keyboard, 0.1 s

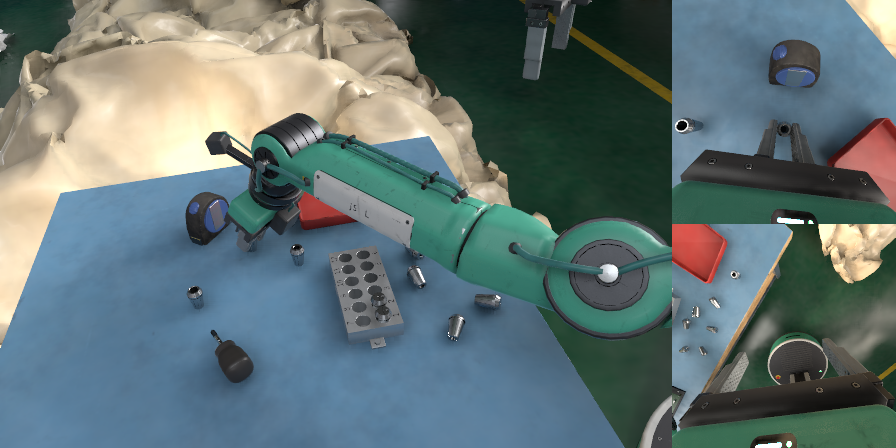R 279 326 769, 0 100 0, 58 0 82, 110. L -165 519 629, -41 87 28, 58 1 81, 20. Camera 545, -5 62 78, 100 7 0

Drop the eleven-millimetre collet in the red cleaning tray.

L> r1 x20
